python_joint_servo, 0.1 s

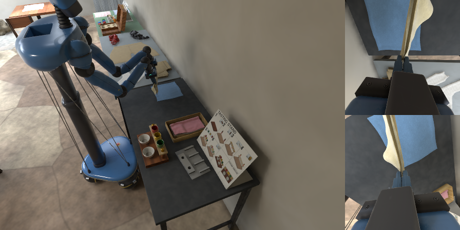R joints -36 29 88 -8 -104 -42, 549 85 998, 26 2 -97, 93 -27 24, 5. L joints 6 23 97 6 -108 -110, 597 252 998, 23 -7 -97, -93 27 -24, 7. Torso joints 742. Base. Camera 252 -1413 2015, 21 70 -68, 95 -31 -3
right.servo_j([-0.625, 0.502, 1.532, -0.139, -1.807, -0.726])
right.gripper.move(0.005)
left.servo_j([0.109, 0.403, 1.697, 0.097, -1.878, -1.918])
left.gripper.move(0.007)
torso.move(0.742)
base.move(0.000, 0.000, 0.000)

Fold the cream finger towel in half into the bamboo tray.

right.servo_j([-0.613, 0.533, 1.493, -0.140, -1.790, -0.709])
right.gripper.move(0.000)
left.servo_j([0.110, 0.452, 1.632, 0.106, -1.857, -1.952])
left.gripper.move(0.006)
